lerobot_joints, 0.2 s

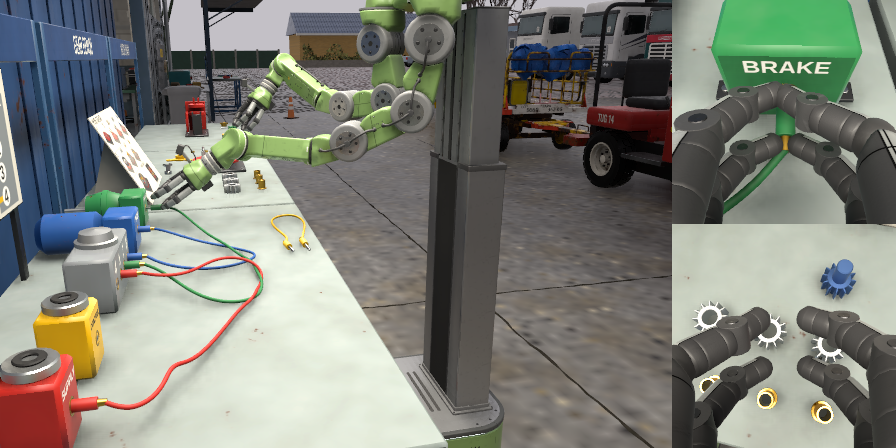R joints 51 -15 84 50 78 -122 79, 494 -480 200, 62 16 -77, 25 -97 0, 16, tips 18 -16 147, 18 16 146, -18 16 147, -18 -16 147. L joints -26 12 39 42 -18 -51 141, 739 -17 66, 84 0 -55, 0 -100 -1, 0, tips 18 1 144, 18 -6 148, -18 -8 145, -18 11 146. Torso joints 737. Base. Camera 603 1525 427, -21 -94 -28, -98 22 -1
{"right_j1.pos": 51.3, "right_j2.pos": -14.9, "right_j3.pos": 84.2, "right_j4.pos": 50.2, "right_j5.pos": 78.1, "right_j6.pos": -121.7, "right_j7.pos": 78.5, "right_grip.pos": 12, "right_thumb_x.pos": 18.4, "right_thumb_y.pos": -15.6, "right_thumb_z.pos": 146.6, "right_index_x.pos": 18.4, "right_index_y.pos": 16.0, "right_index_z.pos": 146.3, "right_middle_x.pos": -18.4, "right_middle_y.pos": 16.3, "right_middle_z.pos": 146.9, "right_ring_x.pos": -18.4, "right_ring_y.pos": -16.2, "right_ring_z.pos": 146.9, "left_j1.pos": -25.5, "left_j2.pos": 12.4, "left_j3.pos": 38.9, "left_j4.pos": 42.2, "left_j5.pos": -18.1, "left_j6.pos": -51.0, "left_j7.pos": 141.4, "left_grip.pos": 0, "left_thumb_x.pos": 18.4, "left_thumb_y.pos": 1.0, "left_thumb_z.pos": 144.2, "left_index_x.pos": 18.4, "left_index_y.pos": -6.3, "left_index_z.pos": 148.3, "left_middle_x.pos": -18.4, "left_middle_y.pos": -7.8, "left_middle_z.pos": 145.4, "left_ring_x.pos": -18.4, "left_ring_y.pos": 10.6, "left_ring_z.pos": 145.7, "t1.pos": 736.9, "forward.pos": 0.0, "left.pos": 0.0, "turn_left.pos": 0.0}

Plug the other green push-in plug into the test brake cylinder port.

{"right_j1.pos": 51.1, "right_j2.pos": -14.5, "right_j3.pos": 83.9, "right_j4.pos": 50.0, "right_j5.pos": 77.8, "right_j6.pos": -121.5, "right_j7.pos": 78.5, "right_grip.pos": 12, "right_thumb_x.pos": 18.4, "right_thumb_y.pos": -15.7, "right_thumb_z.pos": 146.6, "right_index_x.pos": 18.4, "right_index_y.pos": 16.1, "right_index_z.pos": 146.2, "right_middle_x.pos": -18.4, "right_middle_y.pos": 16.8, "right_middle_z.pos": 147.2, "right_ring_x.pos": -18.4, "right_ring_y.pos": -16.1, "right_ring_z.pos": 147.0, "left_j1.pos": -25.8, "left_j2.pos": 13.4, "left_j3.pos": 35.0, "left_j4.pos": 43.0, "left_j5.pos": -26.4, "left_j6.pos": -44.8, "left_j7.pos": 145.5, "left_grip.pos": 0, "left_thumb_x.pos": 18.4, "left_thumb_y.pos": -37.2, "left_thumb_z.pos": 109.9, "left_index_x.pos": 18.4, "left_index_y.pos": 50.9, "left_index_z.pos": 83.3, "left_middle_x.pos": -18.4, "left_middle_y.pos": 44.1, "left_middle_z.pos": 91.5, "left_ring_x.pos": -18.4, "left_ring_y.pos": -43.3, "left_ring_z.pos": 92.2, "t1.pos": 737.0, "forward.pos": 0.1, "left.pos": 0.0, "turn_left.pos": 0.0}
